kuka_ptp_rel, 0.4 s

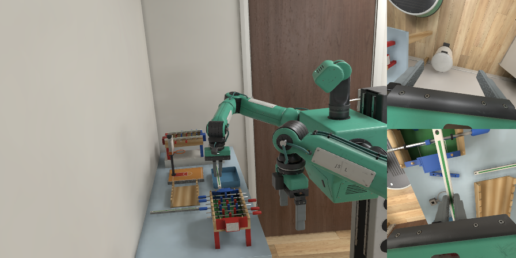R joints 107 43 -102 116 -81 84 -15, 515 -169 930, 4 -1 -100, 100 -7 5, 11. L joints 157 81 -129 120 113 -109 40, 395 436 1071, 0 0 -100, 0 100 0, 110. Torso joints 523. Base. Camera 665 1196 1550, -4 -96 -28, -99 7 -9

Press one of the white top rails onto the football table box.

R: PTP_REL {A1 -1.99, A2 -16.34, A3 1.77, A4 -12.18, A5 2.62, A6 -0.23, A7 3.50}
R: GRIP(0.4)
L: PTP_REL {A1 0.05, A2 0.00, A3 0.04, A4 -0.02, A5 0.05, A6 -0.07, A7 0.01}
